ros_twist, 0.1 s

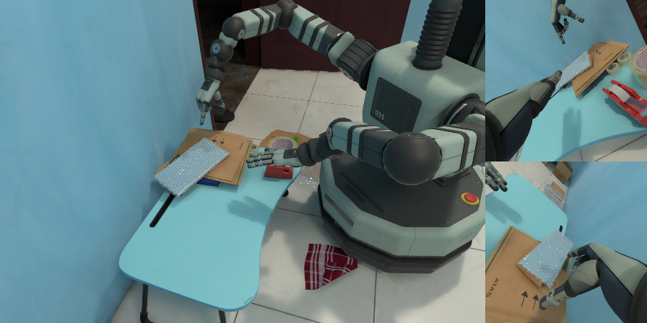R 501 -375 436, -5 3 -100, 93 37 -3, 61, tips 13 -10 103, 13 89 104, 5 37 62, -8 34 55. L 417 -111 359, 16 -25 -95, -76 59 -28, 25, tips 47 -87 62, 22 -121 81, 4 -129 85, -15 -122 82. Camera 792 512 1065, -29 -68 -67, -89 45 -7

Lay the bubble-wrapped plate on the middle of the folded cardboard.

right_twist: {linear: {x: 0.000, y: 0.000, z: 0.000}, angular: {x: 0.00, y: 0.00, z: 0.00}}
right_gripper: {position: 0.061}
right_thumb: {thumb_x: 0.000, thumb_y: 0.000, thumb_z: 0.000}
right_index: {index_x: 0.000, index_y: 0.000, index_z: 0.000}
right_middle: {middle_x: 0.000, middle_y: 0.000, middle_z: 0.000}
right_ring: {ring_x: 0.000, ring_y: 0.000, ring_z: 0.000}
left_twist: {linear: {x: 0.000, y: 0.000, z: 0.000}, angular: {x: 0.00, y: 0.00, z: 0.00}}
left_gripper: {position: 0.026}
left_thumb: {thumb_x: 0.000, thumb_y: 0.000, thumb_z: 0.000}
left_index: {index_x: 0.000, index_y: 0.000, index_z: 0.000}
left_middle: {middle_x: 0.000, middle_y: 0.000, middle_z: 0.000}
left_ring: {ring_x: 0.000, ring_y: 0.000, ring_z: 0.000}
